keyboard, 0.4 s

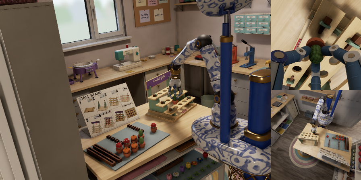R 223 697 1734, -6 100 5, -75 -8 65, 22, tips 0 -19 146, 16 10 146, -16 9 146. Base. Camera 1661, -3 33 94, 99 10 0

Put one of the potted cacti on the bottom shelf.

> d6 f23 w13 x15 thumb 0 3 -2 index -4 -3 -3 middle 3 -2 -3
